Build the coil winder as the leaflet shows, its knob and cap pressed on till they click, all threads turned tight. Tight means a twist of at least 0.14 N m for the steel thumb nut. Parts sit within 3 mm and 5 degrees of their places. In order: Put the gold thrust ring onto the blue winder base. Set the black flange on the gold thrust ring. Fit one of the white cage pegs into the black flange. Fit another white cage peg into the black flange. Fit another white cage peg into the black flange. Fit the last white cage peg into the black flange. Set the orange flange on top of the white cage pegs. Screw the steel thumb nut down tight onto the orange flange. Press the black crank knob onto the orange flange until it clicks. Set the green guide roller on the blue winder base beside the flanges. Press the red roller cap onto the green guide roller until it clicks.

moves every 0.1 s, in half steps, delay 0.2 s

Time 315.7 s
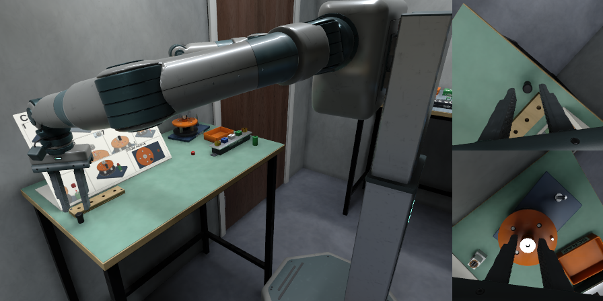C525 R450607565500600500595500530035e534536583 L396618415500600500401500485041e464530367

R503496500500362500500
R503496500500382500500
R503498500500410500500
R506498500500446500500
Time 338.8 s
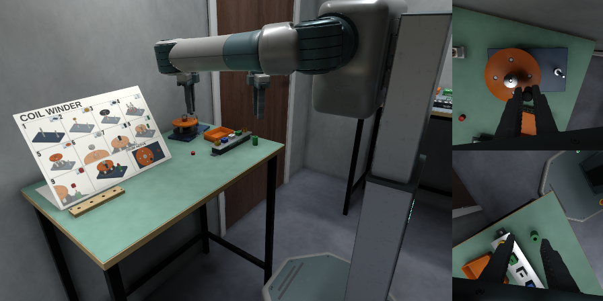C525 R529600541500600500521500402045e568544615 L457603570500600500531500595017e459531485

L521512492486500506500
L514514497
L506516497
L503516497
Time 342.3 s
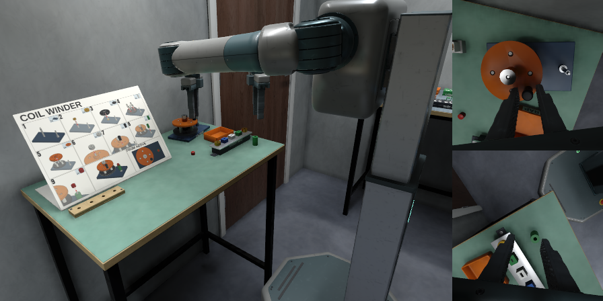C525 R529600541500600500521500402045e568544615 L460608568498600493531507595030e461533487

hold
L503500497
hold
hold
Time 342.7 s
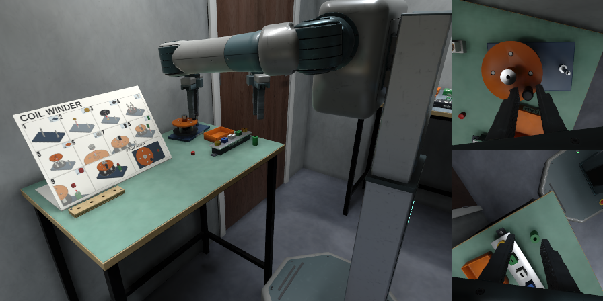C525 R529600541500600500521500402045e568544615 L460608568498600493531507595030e462533488

hold
R495514487 L501468496507500498500
R489532476 L501444484514500494500
R485556466 L496438446514504494500
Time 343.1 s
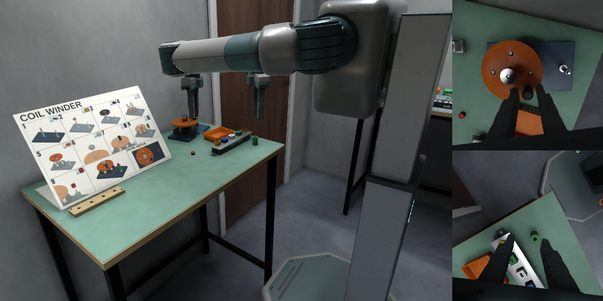C525 R529600541500600500521500402045e568544615 L460608568498600493531507595030e461533488

R486570465 L490460403508508497516
R489568473 L486482369504510498500
R495556485 L486496358501512499500
R498534493 L487502353499512499500
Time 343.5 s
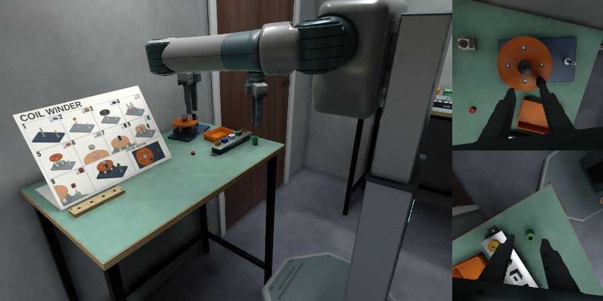C525 R526611536500600500521500402045e565552610 L458599556499600500535500594046e452529471

L487504353499512499500
L487504353499512499500
L487504356499510499500
L491504376499510499500
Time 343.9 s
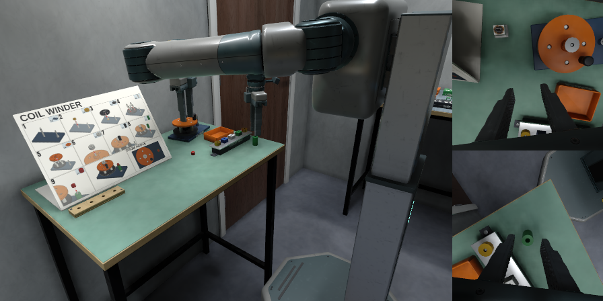C525 R526616535500600500521500402045e566555609 L456600532499600501541499591046e445530447

L493504403497508500500
L495502441
L499500472
hold
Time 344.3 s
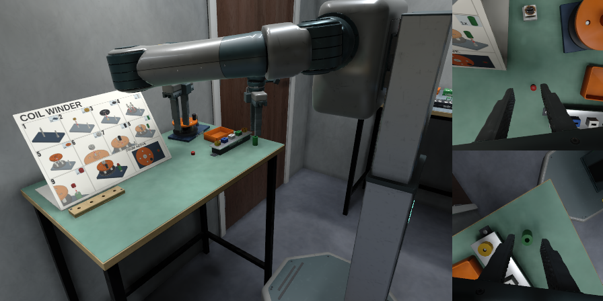C525 R526616535500600500521500402045e566555609 L454600515499600501545499589046e444530432

L504498498499500499500
L503498500
R503498500
R503508500
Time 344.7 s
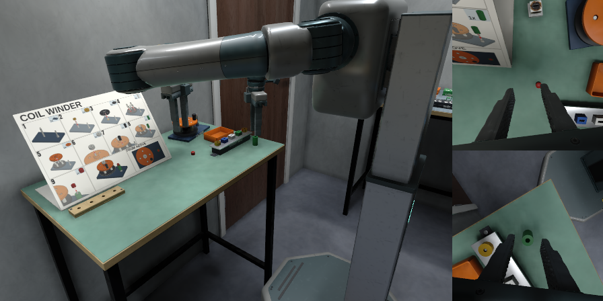C525 R526616535500600500521500402045e566555609 L454601513500600500546500589046e444530429

R503528500
R504544501
R503550500
R503540500
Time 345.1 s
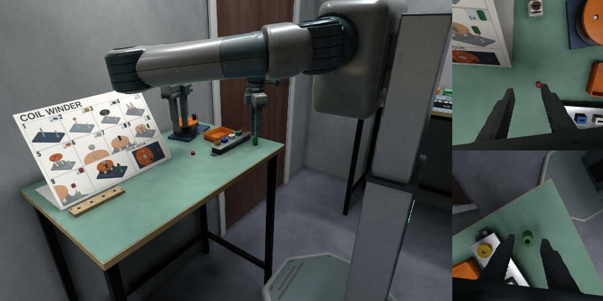C525 R526619535500600500521500402045e567558609 L454601513500600500546500589046e444530429

R501524499
hold
hold
hold
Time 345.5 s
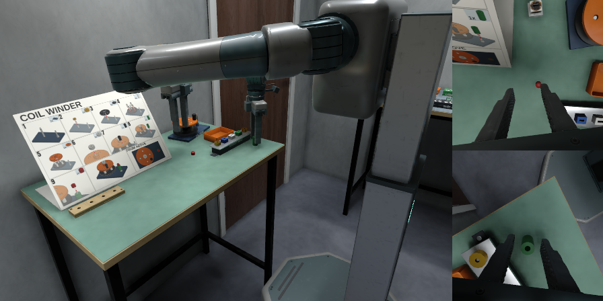C525 R526625535500600500521500402045e568561608 L454601513500600500546500589046e444530429

R503498500500500500460
R503498500500500500460
R503498500500500500460
hold
hold
